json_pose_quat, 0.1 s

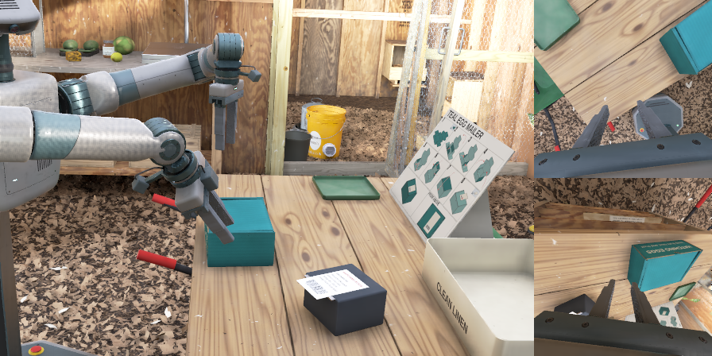R 701 -115 974, 29 51 -81, -37 84 40, 36. L 502 338 1011, 0 -1 -100, 0 -100 1, 64. Base. Camera 1158 -1213 1510, -31 89 -33, 94 34 5
{"right": {"position": [0.701, -0.115, 0.974], "rotation": [0.190, -0.145, 0.940, 0.244], "gripper": 0.036}, "left": {"position": [0.502, 0.338, 1.011], "rotation": [0.004, 1.000, 0.001, 0.000], "gripper": 0.064}, "base": [0.000, 0.000, 0.000]}

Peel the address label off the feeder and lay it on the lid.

{"right": {"position": [0.698, -0.117, 0.976], "rotation": [0.192, -0.146, 0.939, 0.245]}, "left": {"position": [0.499, 0.334, 1.014], "rotation": [0.003, 1.000, 0.001, 0.002]}, "base": [-0.014, -0.008, -0.024]}
